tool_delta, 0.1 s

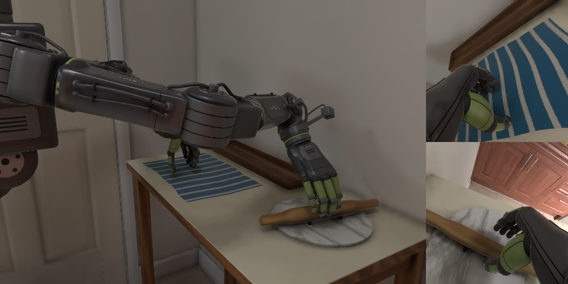R 240 346 721, 16 99 7, 31 1 -95, 55, tips 15 11 125, 21 81 126, 4 82 125, -12 81 122, -28 82 109. L -90 360 1000, 0 100 0, -78 0 -63, 56, tips 15 -11 125, 21 -82 125, 4 -82 125, -12 -83 122, -28 -85 110. Base. Camera 396, 0 28 96, 100 0 0

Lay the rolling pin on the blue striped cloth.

R497499516500500500492t500503500i500495500m500495500r500496500l500497500 L500500511500500500501t500500500i500500500m500500500r500499500l500500500 B500500500
